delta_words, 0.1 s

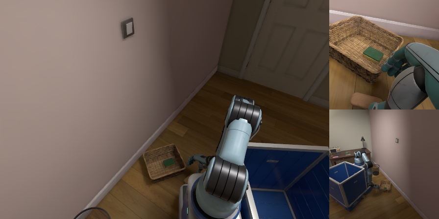R 232 1299 702, -28 94 -18, -54 0 84, 72, tips 18 11 148, 25 101 149, 4 101 149, -15 101 145, -33 104 130. Camera 1460, 1 70 72, 100 -1 0

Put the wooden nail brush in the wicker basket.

R right 13 down 4 near 8 tipaway 0 open 1t500499500m500500500l500500500
